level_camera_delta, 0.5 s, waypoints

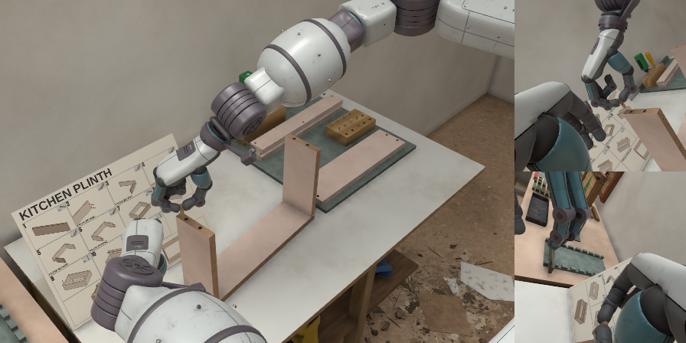R -157 800 850, -8 100 1, -97 -7 -24, 0, tips 24 46 133, 27 69 136, 9 55 81. L -188 778 682, -6 92 39, 15 39 -91, 50, tips 21 -23 153, 30 -94 154, 6 -93 155. Base. Camera 1078, 0 63 77, 100 0 0

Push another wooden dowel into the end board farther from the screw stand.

R507515506500500500501t501503499i500497498m500500500 L500500500499501500501t500500500i500500500 B500500500
